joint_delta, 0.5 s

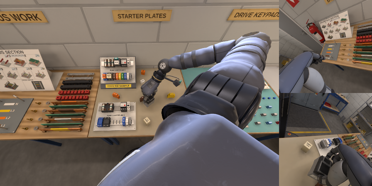R joints -13 85 -25 114 112 -45 -84, 305 -330 128, 0 0 -100, 7 100 0, 29, tips 15 17 124, 15 78 125, 7 44 64, -10 41 57, -22 41 52. L joints 43 60 -10 118 62 -101 30, 495 358 431, 0 0 -100, -100 0 0, 96, tips 15 12 123, 21 -106 124, 4 -106 125, -13 -107 122, -28 -104 102. Torso joints 911. Base. Head -44 57. Camera 100 -49 729, 39 -37 -84, -69 -72 0

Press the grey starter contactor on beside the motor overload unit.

R503516482571347649823486t501518496i501482497m500502499r500501499l500501499 L499501501500501501500500 B500500500
